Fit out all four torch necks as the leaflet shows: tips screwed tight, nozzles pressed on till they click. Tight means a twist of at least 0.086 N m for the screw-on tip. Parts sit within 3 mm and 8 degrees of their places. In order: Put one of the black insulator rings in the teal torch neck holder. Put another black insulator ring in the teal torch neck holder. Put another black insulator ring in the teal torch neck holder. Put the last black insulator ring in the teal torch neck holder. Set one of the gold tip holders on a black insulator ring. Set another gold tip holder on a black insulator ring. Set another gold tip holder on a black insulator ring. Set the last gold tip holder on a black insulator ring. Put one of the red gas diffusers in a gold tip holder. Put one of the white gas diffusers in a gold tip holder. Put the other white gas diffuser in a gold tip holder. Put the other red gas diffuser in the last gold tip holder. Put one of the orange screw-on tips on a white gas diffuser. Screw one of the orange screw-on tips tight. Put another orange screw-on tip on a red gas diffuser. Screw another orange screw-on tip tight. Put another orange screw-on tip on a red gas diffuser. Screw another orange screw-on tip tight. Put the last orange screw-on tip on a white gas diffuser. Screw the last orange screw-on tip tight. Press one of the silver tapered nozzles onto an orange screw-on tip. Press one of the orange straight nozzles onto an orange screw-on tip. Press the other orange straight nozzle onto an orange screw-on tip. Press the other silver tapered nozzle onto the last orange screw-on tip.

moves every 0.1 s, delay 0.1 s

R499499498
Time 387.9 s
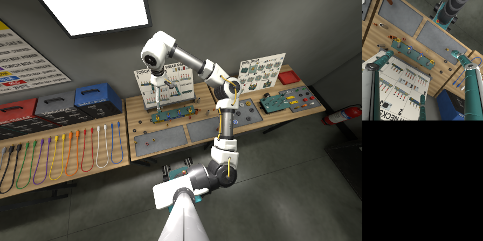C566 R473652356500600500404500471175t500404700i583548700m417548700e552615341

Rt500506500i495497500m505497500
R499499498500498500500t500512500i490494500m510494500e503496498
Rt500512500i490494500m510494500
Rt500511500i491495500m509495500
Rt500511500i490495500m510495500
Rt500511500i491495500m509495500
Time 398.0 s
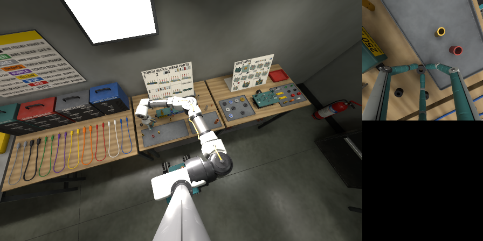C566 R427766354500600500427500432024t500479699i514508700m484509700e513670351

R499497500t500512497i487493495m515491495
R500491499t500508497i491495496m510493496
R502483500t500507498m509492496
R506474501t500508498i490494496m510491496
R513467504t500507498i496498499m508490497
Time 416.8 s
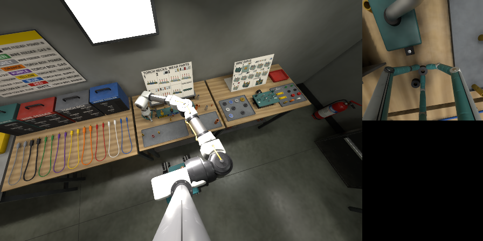C566 R424767374500600500454500411022t500485699i514508699m483511700e507671348

R502479499
R506467499
R513457499i487493496m514490495
R519448500
R525444500
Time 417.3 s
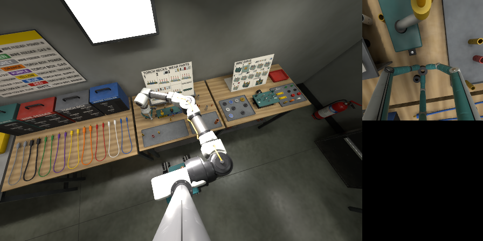C566 R429751374500600501455500411021t500485699i514508699m483510699e513663351

R528442501
R531443501
R534444501
R538449501
R540454502
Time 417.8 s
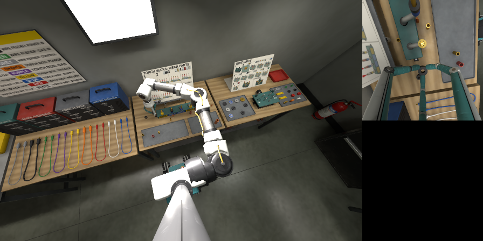C566 R443729375500600501455501411021t500485699i514508699m483510699e529650356

R540464502
R537475502
R530488501
R521498500
R511503499
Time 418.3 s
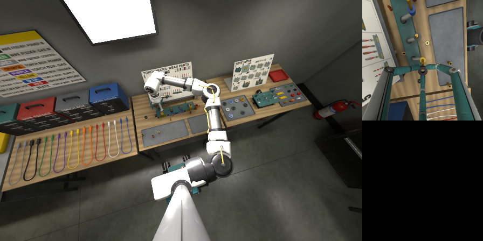C566 R456721376500600500455500411021t500485699i514508699m483510699e542645356

hold
hold
R500500499
hold
hold
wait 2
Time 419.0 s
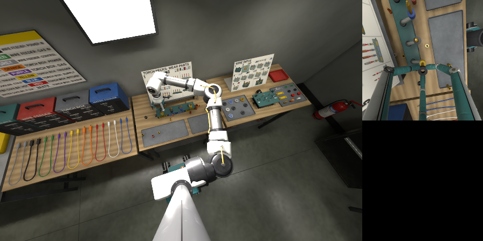C566 R457722376500600500455500411021t500485699i514508699m483510699e543646356

hold
R498504498500500498500
R497509499500500497500
R497512498
R497512499501500498500
R499511499
R499511499
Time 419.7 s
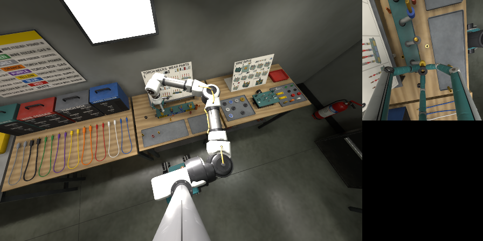C566 R457726376503600500455502411021t500485699i514508699m483510699e541648356

R499516498
R499521499
R500523499
R500521499
R500516498
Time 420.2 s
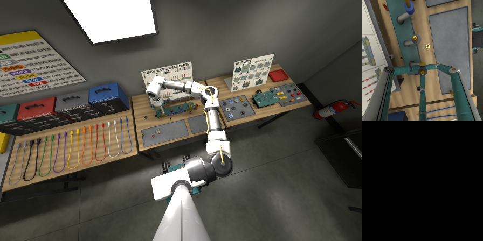C566 R457734376504600501455502411021t500485699i514508699m483510699e540652356

R500511498t500510497i487492495m514489495
R499506498
R499502499
hold
hold
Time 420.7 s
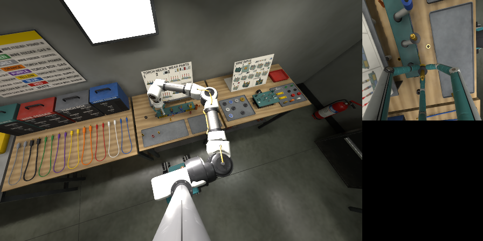C566 R456738376503600501455502411021t500485699i514508699m483510699e540653357

hold
R500499499500499500500t500508498i490494496m511493496
Rt500503499i497498499m504497499
Rt500499500i501500500m499500500
R499499499500499500500t500499500i501501500m499501500
Rt500498500i502501500m499501500
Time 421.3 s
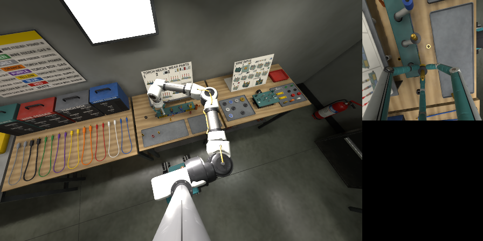C566 R457738376503600500455502411024t500483699i515509699m481510700e540653356

Rt500498500i502501500m498501500
R499499498t500494500i505503500m496502500
Rt500493500i506503500m496502500
Rm498501500
R500498499
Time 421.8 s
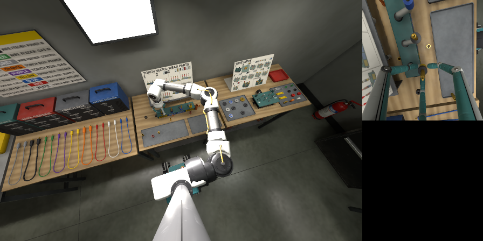C566 R456738376503600500456502410038t500475699i521512699m477513700e540653356

R500492499t500498500i502501500m499500500e501493500
R500483499t500498500
R499473499
R497467498
R487469497500502500500
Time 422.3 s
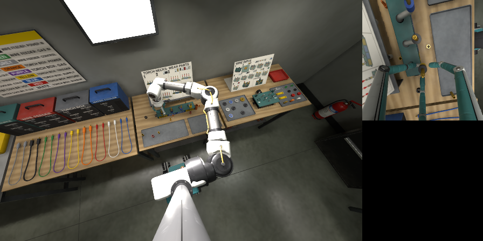C566 R457733376503600501456502410041t500473699i523513699m476513700e540649356

R474476496500504500500
R457491495500507500500
R445506495500509500500
R440521495500511501500
R442532496501513501500
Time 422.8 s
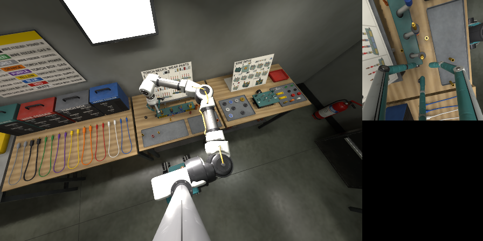C566 R440729375503600500447501415041t500473699i523513699m476513700e524649355

R446540497501514502500
R451546499501514502500
R456549501501513502500
R462550503501512502500
R469545504501510502500
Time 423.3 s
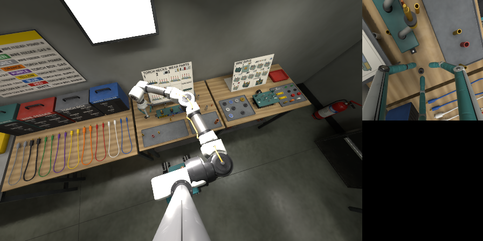C566 R421746376502600499433500426041t500473699i523513699m476513700e502661347

R477539506501507501500
R485529506502505501500
R491520505
R496510503
hold
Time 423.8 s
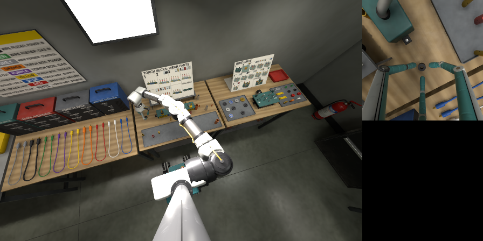C566 R414760379500600500427500432041t500473699i523513699m476513700e493669341

R500500500500500500500
hold
hold
hold
hold
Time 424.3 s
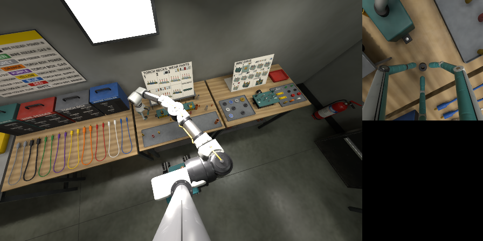C566 R413761379500600500427500432041t500473699i523513699m476513700e492669341

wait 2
R499503498
R499508498
R499513498
R500514498
R500511498
R500508498t500503500i498499500m503499500
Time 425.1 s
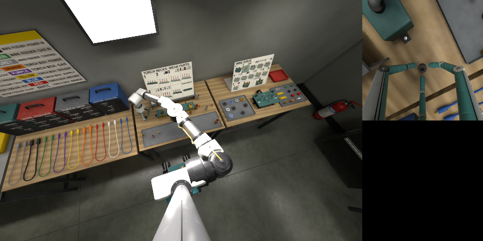C566 R413765379500600500427500432041t500473699i523513699m476513700e491672339

R500505499t500505500i496498500m505498500
R500503499t500505500m505498500
Rt500505500i496498500m505497500
Rt500505500i496498500m505497500
Rt500505500i496498500m505497500
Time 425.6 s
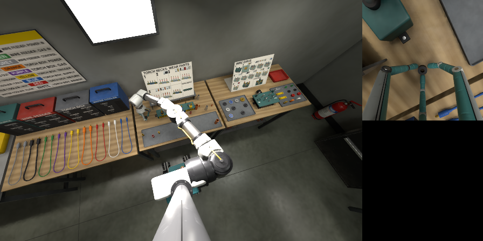C566 R413767379500600500427500432028t500480699i518511699m483510700e490673338

Rt500505500i496498500m505497500
Rt500499500i496498500m501500499
Rt500503499i497498499m505497498
R500496498t500508497i492495497m510494496
R501489498t500511496i490494496m514492495
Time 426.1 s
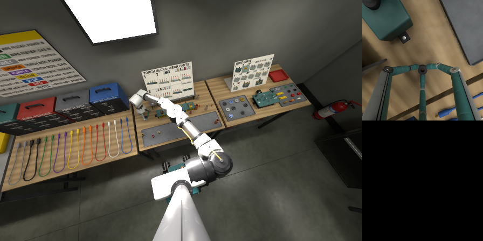C566 R413767379500600500427500432023t500483699i515509699m485509700e490673339

R505479496t500508497i492495497m511493496
R512468494t500507498i491495497
R521458494m510492496
R531450495
R538446498t500509498i490494496m512491496
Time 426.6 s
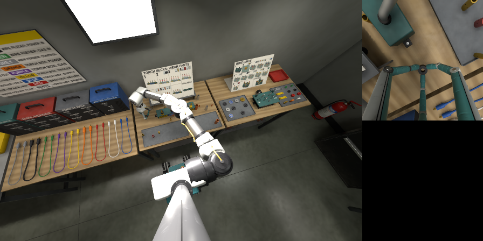C566 R419754377500600501427501432022t500483699i515509699m485509699e502664347

R543445500t500510497i488493495m513491495
R546447502t500511497i487493495m515490495
R548449503
R550452504i488493496
R553455505
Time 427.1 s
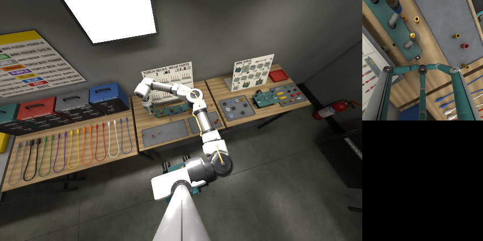C566 R438732378500600501427500432021t500483699i514509699m485509700e524651355

R555459506
R557463507
R560468508t500509497i491494496m512491495
R562473508t500508498i492495497m511492496
R564479509i493495497m510492496
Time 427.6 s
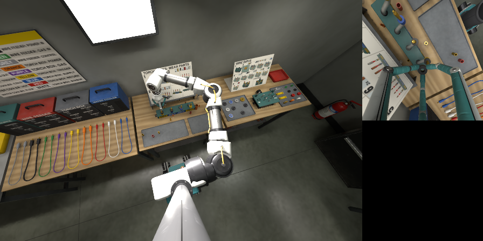C566 R462718382500600501427500432022t500483699i515509699m485509700e548643356

R566486510
R565495510e558496489
R564503510e556501487
R557510509
R548515508
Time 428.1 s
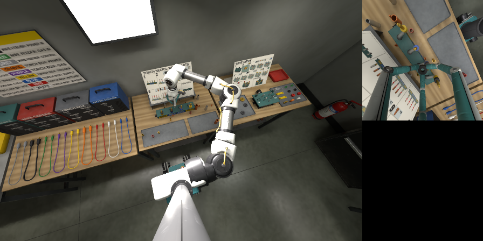C566 R491717386500600500427500432022t500483699i515508699m485509700e571642351

R534517505
R522515503
R511511500
hold
hold
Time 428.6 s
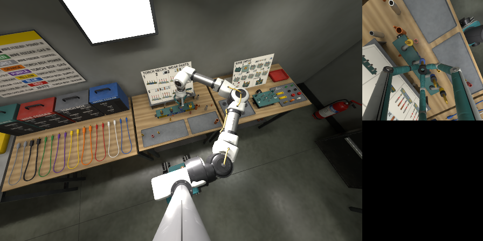C566 R499722388500600500427500432022t500483699i515508699m485509700e578645349

R500499499
hold
hold
hold
hold
R499498499
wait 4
R499499499
hold
hold
R498504498501500499500i492496498m510492496
R498509498
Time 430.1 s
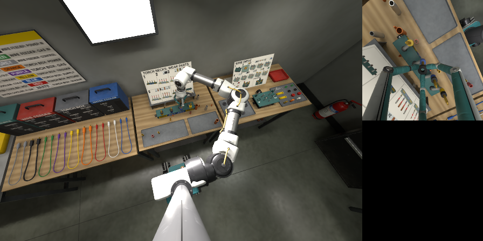C566 R499722388500600500427500432022t500483699i515508699m485509700e578645349

R498512498
R498512499500500499500
R499511499
R499511499
R499516498t500509497i491495497m511491495
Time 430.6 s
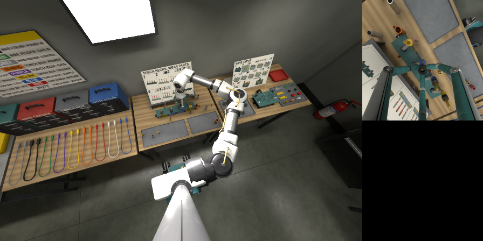C566 R498727388502600500427502432022t500483699i515509699m485509700e577647349

R499520498
R499523498
R499521499i490494496m512491495
R499516498t500509497
R499511499t500510497
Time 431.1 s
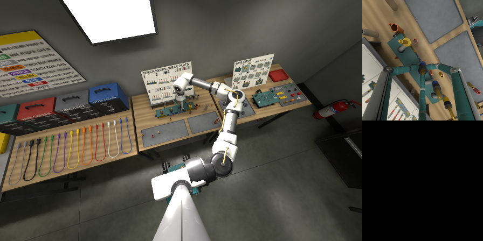C566 R498736388502600500427502432021t500483699i515509699m485508699e577652350

R499505499i490494497m513491495
hold
hold
hold
R500499499500499500500t500505499i494497498m506495498
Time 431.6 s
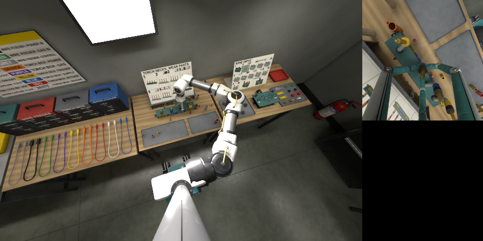C566 R498738388502600500427502432021t500483699i515508699m485508699e576652350

Rt500499500i499500500m500500501
Ri501500500m499500500
R499499498500499500500t500499500i502501500m499501500
Rt500498500i502501500m499501499
Rt500497500i502501500m498501500
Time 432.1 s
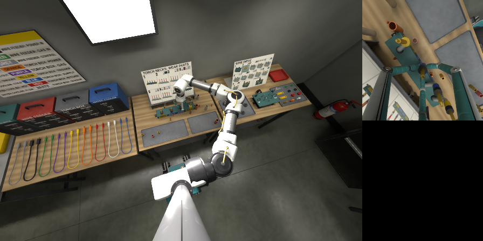C566 R498738388502600500428501431027t500480699i517510699m483510700e577652350

Rt500494500i504503500m495503500
Ri504503500
hold
hold
R500494499
R500487499
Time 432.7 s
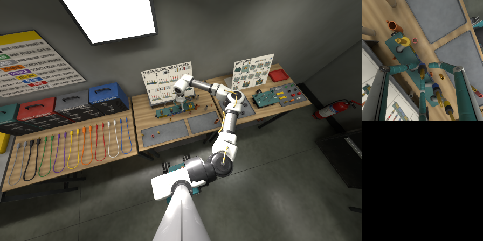C566 R498738388502600500428501431038t500475699i522513699m478513700e577652350

R499475499501500500500
R499465498
R500457493506500502500e513479494
R503455487511500503500
R506458479516500505500
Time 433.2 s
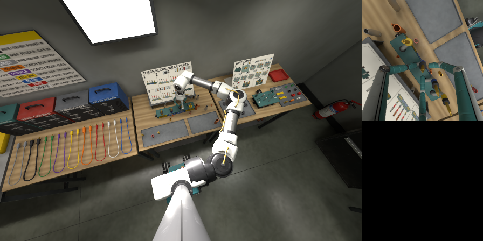C566 R499727387501600504428503431038t500475699i522513699m478513700e581646348

R507465473518500506500
R508478469518500506500
R508493467518500505500
R507507469516500505500
R506517473514500504500
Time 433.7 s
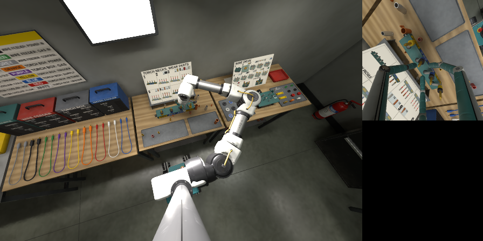C566 R501717377492594532427516434038t500475699i522513699m478513700e594643340

R504520481510500503500
R502517488506500502500
R500511493503499501500
hold
R499501497501500500500
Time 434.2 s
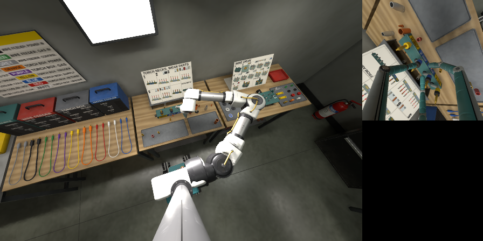C566 R502723373489591541427520435038t500475699i522513699m478513700e597646338

hold
R499499499
hold
hold
hold
B500504500
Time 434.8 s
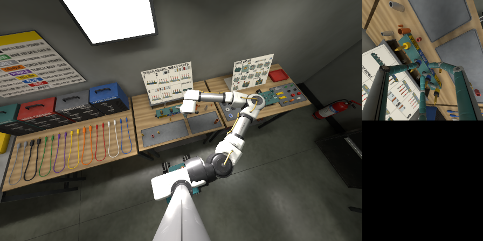C566 R502723373489590541426521435038t500475699i522513699m478513700e597646338

B500512500
B500522500
B501533500
B501543500
B501552500
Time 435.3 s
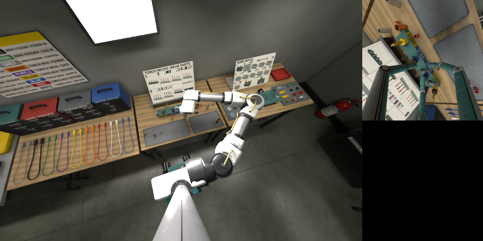C566 R499723372489590541426520435038t500475699i522513699m478513700e591645338

B500558500
R498499498500500500500 B501563500
R500499498 B501567500
B501569500
B501570500
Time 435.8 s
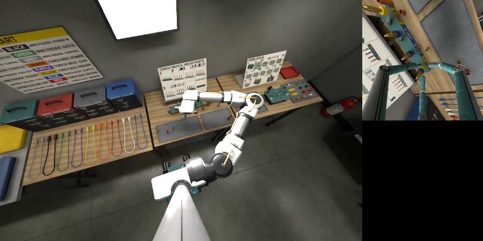C566 R500723372489590541426521435038t500475699i522513699m478513700e591646337

B501569500
B501567500
B501562500
B501556500
B500549500
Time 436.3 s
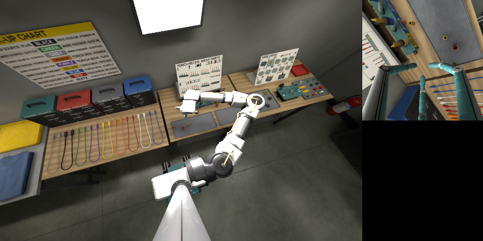C566 R503723373489591541427521435038t500475699i522513699m478513700e599646339

B500540500
B500530500
B501520500
B500510500
hold
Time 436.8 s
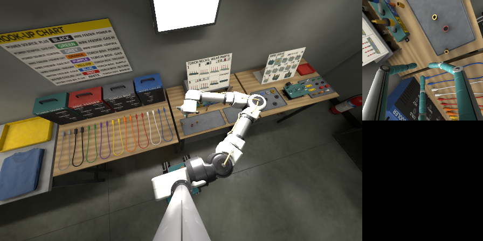C566 R505723373489591541426521436038t500475699i522513699m478513700e602646338

hold
hold
hold
hold
hold
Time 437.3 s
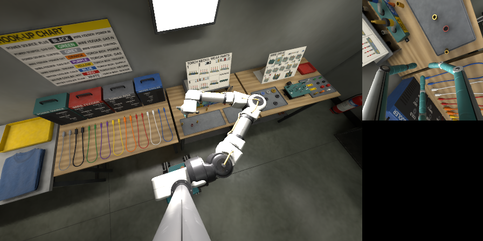C566 R503724373489591541426520435038t500475699i522513699m478513700e598646338

hold
hold
hold
hold
hold
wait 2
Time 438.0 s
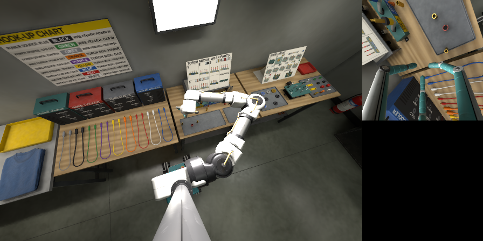C566 R502723373489590541426520435038t500475699i522513699m478513700e598646338

Rt500505501i499500502m501499501
Rt500530503i500502507m500500507
Rt500562497i484495511m514491510
Rt500584479i476492510m521487510
Rt500567472i479493505m518489505
Rt500533481
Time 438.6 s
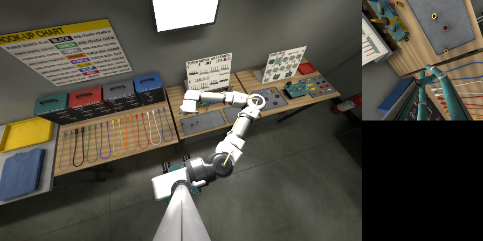C566 R502723373489591541426520435045t500572679i502509713m495501713e598646338

Rt500507495i497499500m502499500
Rt500505496i496498499m503499500
Ri495497499m503499500
Rm505499499
Ri496497499
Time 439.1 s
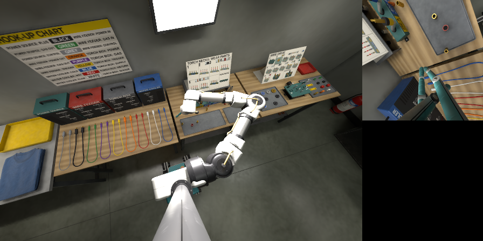C566 R502723373489591541426520435048t500579673i499508713m499497713e598646338

hold
Ri497497499
Rm501502500
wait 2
R501499503502496498500
R504501508504491494500
R508509514507482488500
R510517519510473482500
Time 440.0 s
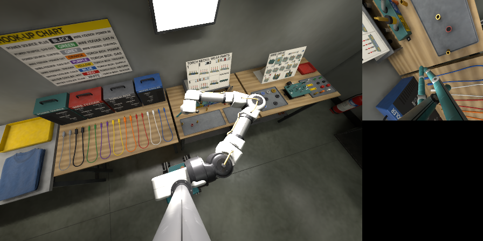C566 R504724375490590543434527430048t500579673i498508713m499497712e598646338

R511524522513465476500
R512527522515460471500e495501502
R512528521515458467500e491499507
R511528519514458465500e488498508
R510527519513458463500e485498510
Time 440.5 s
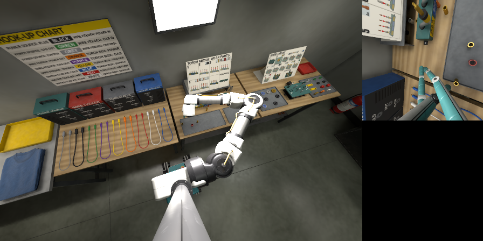C566 R509735386498582557496557418048t500579673i498508713m499497712e594646340

R510527518513459462500e481496512
R510528518512460460500
R510528518511462459500
R510529519510465459500
R510530519509468460500e466501515
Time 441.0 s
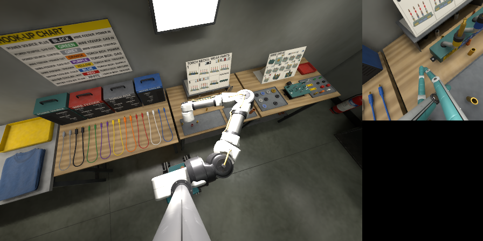C566 R515747395506571570570548446048t500579673i498508713m499497712e584645346

R509529517507473465500e467501515
R508526515506478470500
R506521511504485478500
R504515507502491486500
R502508503501496493500
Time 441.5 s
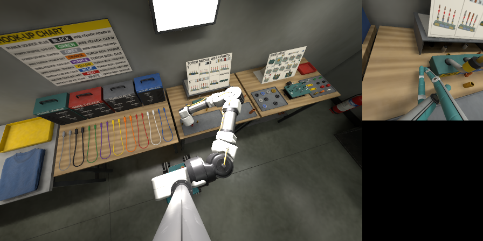C566 R519757402510562578595516474048t500579673i498508713m499497712e572647351

R501503501501498497500
hold
R500499499
hold
hold
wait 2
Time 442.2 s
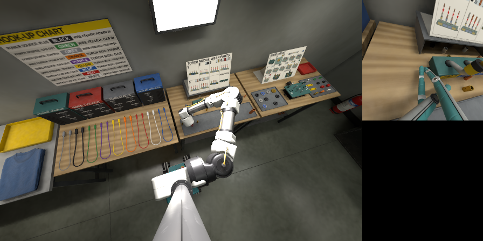C566 R519758402511561579596514476048t500579673i498508713m499497712e571647352

hold
R499494499499501497500
R499490501499501494500
R499485505499502490500
R500484509498502485500
R500485514497503481500e476495507
R500487518496504478500e475502506
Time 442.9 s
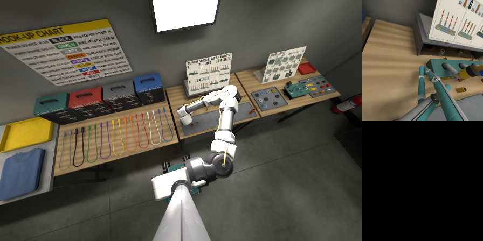C566 R520753405522560577597498474048t500579673i498508713m499497712e565644353

R501492519496504478500
R501495519496504478500
R501498519496504478500
R501499518496504479500
R501500518497504482500
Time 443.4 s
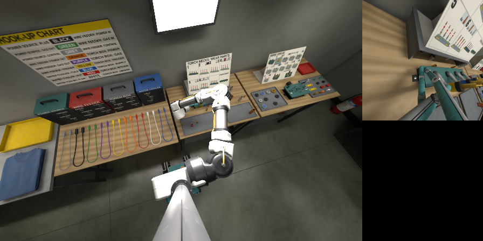C566 R522752413543555572590469470048t500579673i498508713m499497712e551647356

R502502516497503484500e478518502
R502506515498503487500e487524501
R502510513498502490500
R502514509501501493500
R501517506503500496500
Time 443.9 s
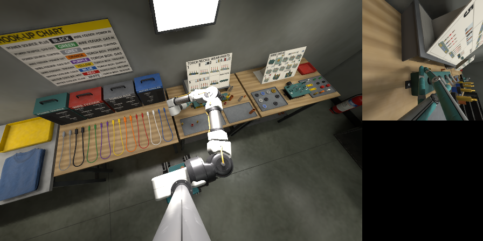C566 R524754419557548567580450468048t500579673i498508713m499497712e544655356

R500516504505499498500
R501514504506499499500
R502512505506499500500
R502510506507499501500
R502508508507498501500
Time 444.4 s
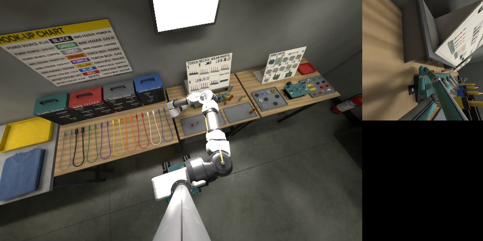C566 R525760422557542570579450465048t500579673i498508713m499497712e540662356

R503506510508498502500
R505504512508497503500
R506503514509497503500
R506503515509497503500
R505502516509497502500
